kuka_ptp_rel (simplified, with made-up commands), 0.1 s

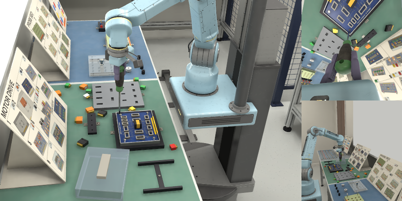R joints -66 26 -43 96 -5 77 34, 462 278 193, 2 -2 -100, 60 80 0, 31. Torso joints 420. Base. Camera 562 1447 852, -16 -82 -54, -99 16 4

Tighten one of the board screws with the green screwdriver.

PTP_REL {A1 -0.84, A2 0.21, A3 -1.80, A4 0.41, A5 1.12, A6 -0.09, A7 5.70}
GRIP(0.4)
